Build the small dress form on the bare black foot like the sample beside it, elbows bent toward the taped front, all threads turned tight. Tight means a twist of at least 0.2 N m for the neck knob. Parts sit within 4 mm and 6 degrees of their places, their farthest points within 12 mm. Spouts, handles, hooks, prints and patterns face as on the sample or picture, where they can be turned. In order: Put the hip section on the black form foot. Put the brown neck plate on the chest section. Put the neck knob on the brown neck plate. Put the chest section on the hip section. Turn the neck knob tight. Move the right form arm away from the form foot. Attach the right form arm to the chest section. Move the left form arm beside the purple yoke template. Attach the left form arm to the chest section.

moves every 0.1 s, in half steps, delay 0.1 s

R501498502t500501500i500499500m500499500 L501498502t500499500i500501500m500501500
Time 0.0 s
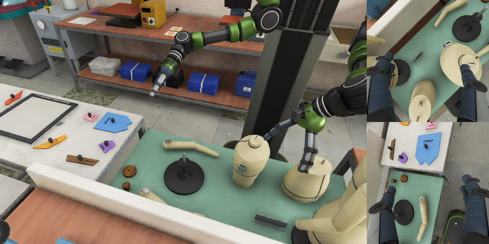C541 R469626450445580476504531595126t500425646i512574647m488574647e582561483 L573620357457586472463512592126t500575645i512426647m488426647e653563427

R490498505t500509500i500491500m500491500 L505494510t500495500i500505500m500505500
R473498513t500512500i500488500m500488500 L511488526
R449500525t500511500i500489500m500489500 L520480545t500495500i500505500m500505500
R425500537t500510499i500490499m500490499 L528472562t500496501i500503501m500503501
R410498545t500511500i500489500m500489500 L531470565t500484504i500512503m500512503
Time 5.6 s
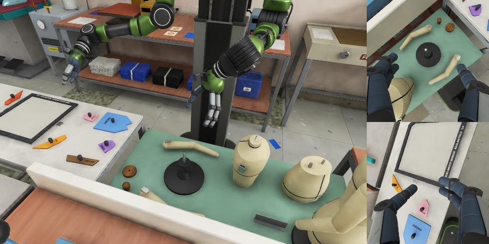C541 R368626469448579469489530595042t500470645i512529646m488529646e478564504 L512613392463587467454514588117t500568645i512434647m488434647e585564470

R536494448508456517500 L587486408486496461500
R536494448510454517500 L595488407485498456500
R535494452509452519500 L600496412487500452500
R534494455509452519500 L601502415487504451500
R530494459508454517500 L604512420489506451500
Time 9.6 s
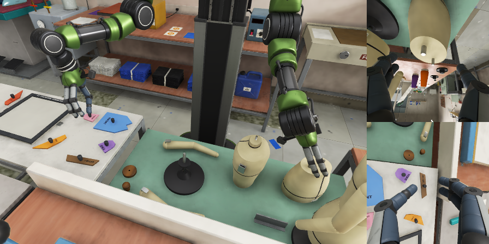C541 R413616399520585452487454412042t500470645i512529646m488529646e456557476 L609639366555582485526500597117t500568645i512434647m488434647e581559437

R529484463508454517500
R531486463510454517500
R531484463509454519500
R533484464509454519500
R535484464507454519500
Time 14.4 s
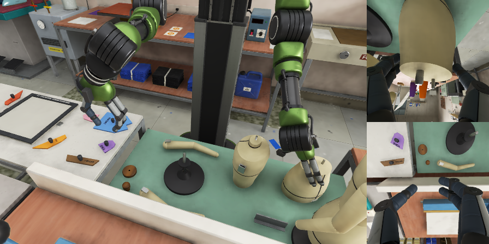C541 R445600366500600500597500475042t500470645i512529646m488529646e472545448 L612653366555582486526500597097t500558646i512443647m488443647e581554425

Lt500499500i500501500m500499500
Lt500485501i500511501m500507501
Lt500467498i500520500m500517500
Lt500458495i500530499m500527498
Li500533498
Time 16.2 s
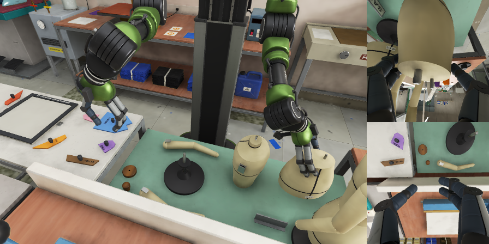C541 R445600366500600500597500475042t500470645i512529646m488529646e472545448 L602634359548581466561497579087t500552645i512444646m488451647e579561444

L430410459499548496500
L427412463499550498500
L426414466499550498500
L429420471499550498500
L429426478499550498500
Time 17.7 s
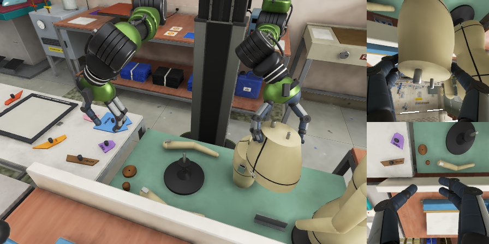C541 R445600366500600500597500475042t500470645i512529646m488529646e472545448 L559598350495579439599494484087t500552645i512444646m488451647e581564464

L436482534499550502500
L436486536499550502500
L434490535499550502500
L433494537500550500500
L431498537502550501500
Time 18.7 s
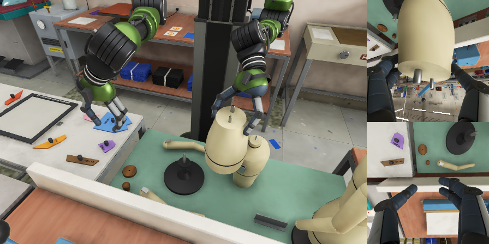C541 R445600366500600500597500475042t500470645i512529646m488529646e472545447 L529597364456580459564496423087t500552645i512444646m488451647e587564474

L419534543502550501500
L419538543504550501500
L419540543504550499500
L424542541504550499500
L429544536502550499500
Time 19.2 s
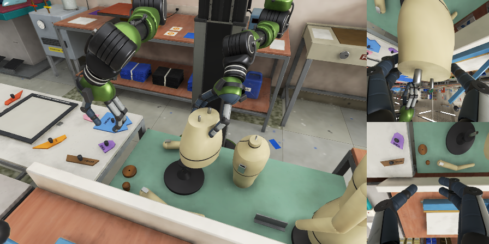C541 R445600366500600500597500475042t500470645i512529646m488529646e472545447 L512605373445581479533497406087t500552645i512444646m488451647e587564473

L437544532504548499500
L454542524503542497500
L468534516502536499500
L485522510
L495508505500512500500
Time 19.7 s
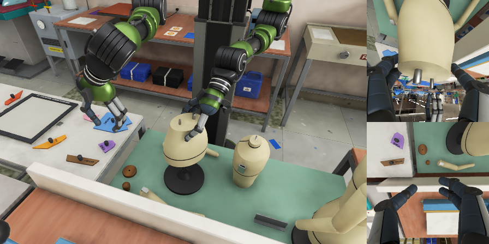C541 R445600366500600500597500475042t500470645i512529646m488529646e472545448 L501615378443582498502500400087t500552645i512444646m488451647e584564468

hold
hold
L501496502
hold
L499496504
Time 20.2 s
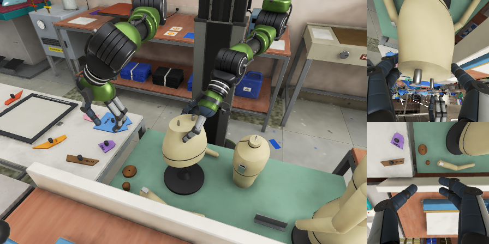C541 R445600366500600500597500475042t500470645i512529646m488529646e472545448 L501616379443582500499500400087t500552645i512444646m488451647e583564467

L498496508502498499500
L497498510503498497500
L500504508
L500508506
L501510504
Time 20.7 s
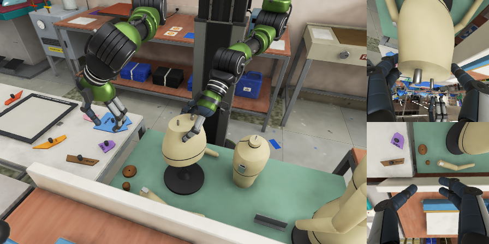C541 R445600366500600500597500475042t500470645i512529646m488529646e472545448 L501616380444583501500501400087t500552645i512444646m488451647e583564467

L499510504
L501512502
L501512502
hold
hold
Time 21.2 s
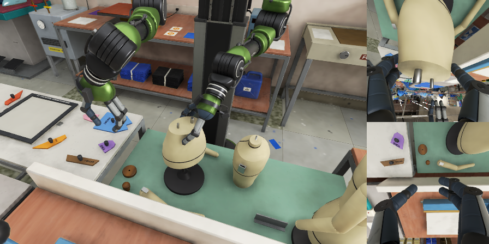C541 R445600366500600500597500475042t500470645i512529646m488529646e472545448 L500619380445583501500501400087t500552645i512444646m488451647e583564467

hold
hold
L501510502
L501524502
L503536503
L504538501498502499500
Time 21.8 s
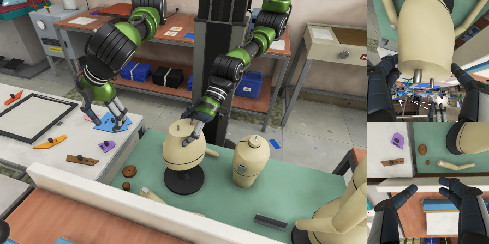C541 R445600366500600500597500475042t500470645i512529646m488529646e472545448 L500622380445583501500501400087t500552645i512444646m488451647e582564467

L504538501
L504532501
L503522503499500502500
hold
hold
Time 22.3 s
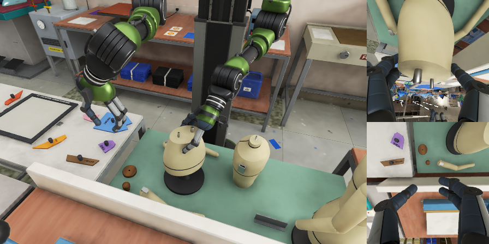C541 R445600366500600500597500475042t500470645i512529646m488529646e472545448 L501629380444583501499500400087t500552645i512444646m488451647e582564466

hold
hold
L502496501
hold
hold
L501498502
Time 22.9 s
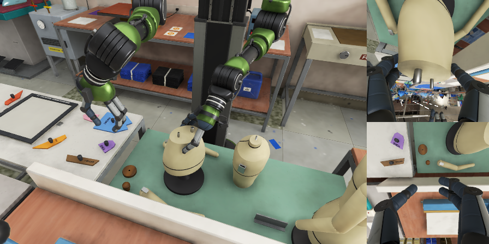C541 R445600366500600500597500475042t500470645i512529646m488529646e472545448 L501629380444583501499500400087t500552645i512444646m488451647e582564466

L501496502
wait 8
L501498502t500478499i500521500m500516499
Lt500498500i500502500m500502500
Lt500501500i500499500m500499500
Lt500502500i500498500m500498500
Lt500503500i500497500m500497500
Lt500508500i500493500m500492500
Lt500513500i500489500m500484499
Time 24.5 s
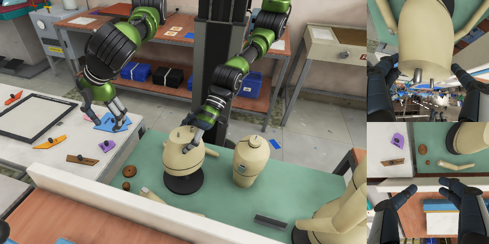C541 R445600366500600500597500475042t500470645i512529646m488529646e472545448 L501629380444583501499500400093t500555645i512441646m488448647e582564466

Lt500510500i500493500m500487499
Li500499500m500493499
hold
hold
hold
R483486516 L506484502t500491500i500508500m500509500
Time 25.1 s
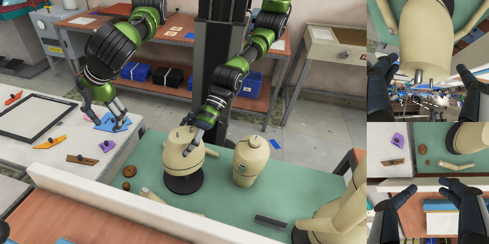C541 R445600366500600500597500475042t500470645i512529646m488529646e472545447 L501629380444583501499500400115t500567645i512435646m488435646e582564466

R465474529 L508464502t500486500i500512500m500513500
R437456546 L501432502497504495500t500486500i500512500m500513500
R416444559 L482410505497508489500t500487500i500512500m500513500
R402432568 L445410509495514480500t500497500i500501500m500502500
R394430572 L409428512493520473500t500488501i500508501m500509501
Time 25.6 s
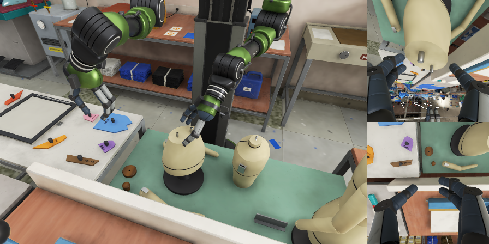C541 R435593373500600500597500475042t500470645i512529646m488529646e469548452 L500618380447585501497499400084t500551645i512449646m488451646e583564467

R392428571 L384448513493524467500t500496500i500504500m500504500
R393430569 L373460514491526464500t500496500m500505500
R393428569 L371464515492526462500t500499500i500500499m500501500
R394428572 L371466515492526462500t500501500i500503500m500501500
R394426572 L373466516492526462500t500500501
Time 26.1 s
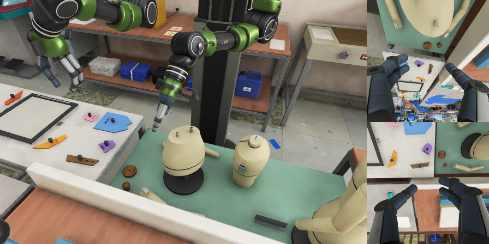C541 R412579387501600500597499475042t500470645i512529646m488529646e461551458 L477609382469595503479497402074t500545645i512453646m488455647e568562454

R396428572 L373466516492524462500t500501500
R397428570 L377468517493524465500i500501500
R402432568 L382468514492522469500
R417440557 L401474513495518476500
R437454545 L424478510496512484500
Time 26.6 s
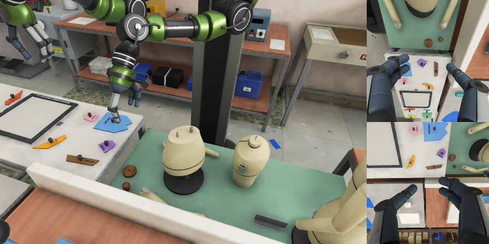C541 R391565401501600500597499475042t500470645i512529646m488529646e451549461 L452603385495600501462499407073t500546645i512456647m488456647e540550443

R465470527 L459486507498506491500
hold
hold
R504496501 L503498503
hold
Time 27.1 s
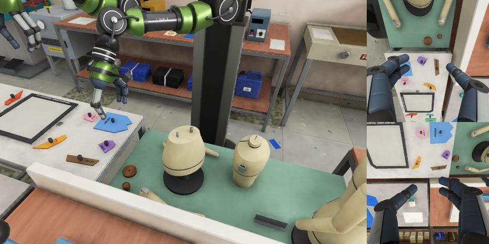C541 R384560406500600500597500475042t500470645i512529646m488529646e447547461 L444601386501600500459500409073t500546645i512456647m488456647e529542441

hold
R501500502
L502498501
R506500502 L504498499
hold
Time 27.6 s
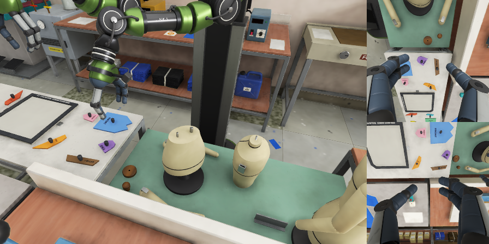C541 R384560406500600500597500475042t500470645i512529646m488529646e447547461 L444601386501600500459500409073t500546645i512456647m488456647e529542441

hold
hold
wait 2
L503500503
R504504501e501508498 L504506501e499506498
R504514501e501518498 L504516501e499516498
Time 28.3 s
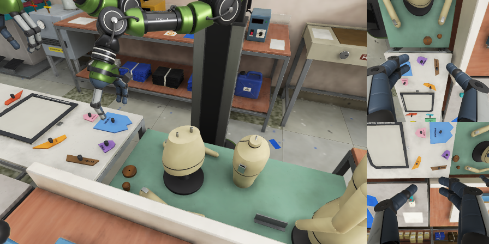C541 R384560406500600500597500475042t500470645i512529646m488529646e447548461 L444601386500600500459500409073t500546645i512456647m488456647e529542441

R504528501e501530498 L504528501e499528498
R504538501e499540498 L504538501e499538498
R504548501e500548500 L502548501e499546498
R503558503e502554501 L501558502e497552497
R503564503e501558502 L501564502e497552497
